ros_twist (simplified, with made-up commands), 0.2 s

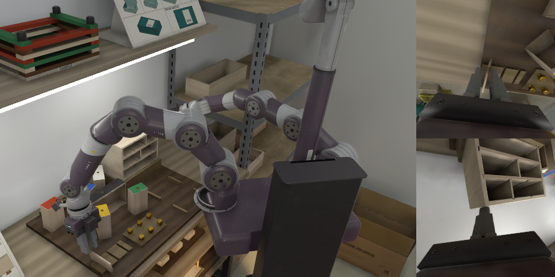R 584 311 235, 24 87 -43, -96 27 0, 0. L 85 569 88, -13 -12 -98, 68 -73 0, 22. Base. Camera -866 490 1042, 83 -23 -51, -22 -97 8

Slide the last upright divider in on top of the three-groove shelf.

right_twist: {linear: {x: 0.000, y: 0.000, z: 0.000}, angular: {x: 0.00, y: 0.00, z: 0.00}}
right_gripper: {position: 0.000}
left_twist: {linear: {x: -0.001, y: 0.004, z: -0.085}, angular: {x: 0.00, y: 0.00, z: 0.00}}
left_gripper: {position: 0.022}
cmd_vel: {linear: {x: 0.000, y: 0.000}, angular: {z: 0.00}}
